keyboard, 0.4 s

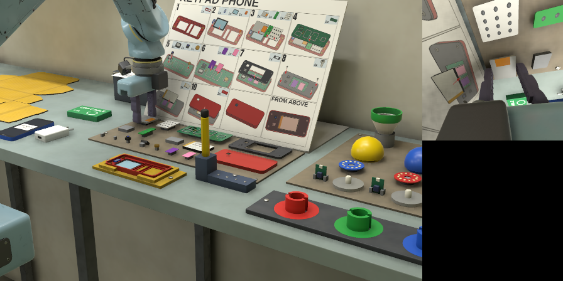R -142 400 1310, 0 100 0, -59 0 -81, 38. Base. Camera 421, -1 34 94, 100 2 0

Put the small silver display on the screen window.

> r18 s38 x1
